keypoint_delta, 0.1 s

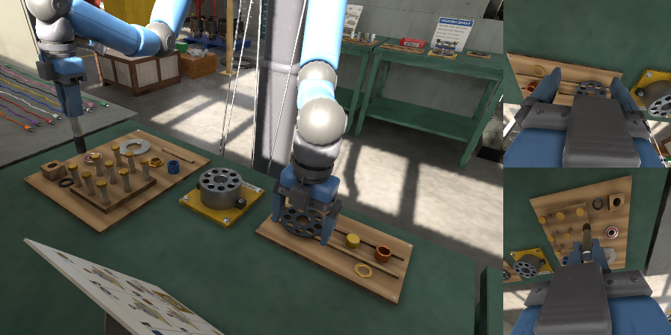R -410 306 681, -3 100 -5, -84 1 55, 22. L 119 420 439, 0 100 0, -84 0 55, 94. Base. Camera 516, 3 55 83, 100 -5 0

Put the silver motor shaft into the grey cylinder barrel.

R553503497479499505515499481 L500500500500500500500500500 B500500500
